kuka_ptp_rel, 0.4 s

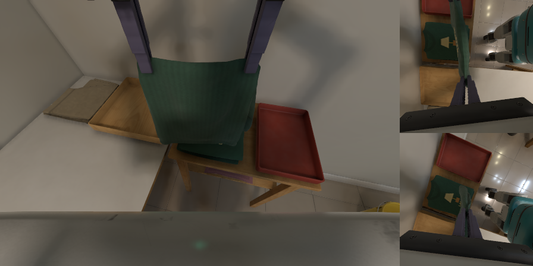R joints 115 27 -84 90 -66 107 157, 433 -106 1186, 0 0 -100, -100 0 0, 7. L joints 121 28 -92 90 -62 102 -25, 433 113 1186, 0 0 -100, -100 -1 0, 7. Torso joints 403. Base. Head 0 56. Camera 141 0 1360, 56 0 -83, 0 -100 0

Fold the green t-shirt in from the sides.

R: PTP_REL {A1 0.02, A2 0.02, A3 0.01, A4 0.06, A5 0.02, A6 0.00, A7 0.04}
R: GRIP(7.8)
L: PTP_REL {A1 0.09, A2 0.17, A3 0.06, A4 0.17, A5 0.07, A6 0.08, A7 0.04}
L: GRIP(7.7)
SET_base({forward -4.1, left -0.2, turn_left 12.39})
